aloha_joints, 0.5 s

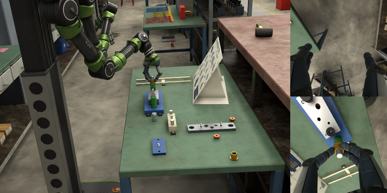R joints -59 27 78 -38 -97 -103, 424 224 115, -3 3 -100, -90 43 4, 14, tips 0 -17 145, 12 14 146, -12 15 146. L joints 74 8 129 -51 -113 -126, 101 619 254, -6 15 -99, -91 39 12, 126, tips 0 75 145, 12 -74 147, -12 -74 147. Torso joints 714. Base. Camera 452 -1563 822, -4 91 -41, 100 1 -6
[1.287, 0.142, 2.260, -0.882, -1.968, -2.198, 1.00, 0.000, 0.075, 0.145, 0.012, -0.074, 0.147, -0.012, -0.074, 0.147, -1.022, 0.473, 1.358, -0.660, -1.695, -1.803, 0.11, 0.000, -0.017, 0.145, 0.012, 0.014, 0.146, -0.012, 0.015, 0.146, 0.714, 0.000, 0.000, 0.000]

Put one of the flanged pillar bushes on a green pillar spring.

[1.287, 0.143, 2.260, -0.882, -1.968, -2.198, 1.00, 0.000, 0.075, 0.145, 0.012, -0.074, 0.147, -0.012, -0.074, 0.147, -1.021, 0.472, 1.357, -0.660, -1.692, -1.800, 0.17, 0.000, -0.020, 0.145, 0.012, 0.019, 0.146, -0.012, 0.020, 0.146, 0.714, 0.000, 0.000, 0.000]
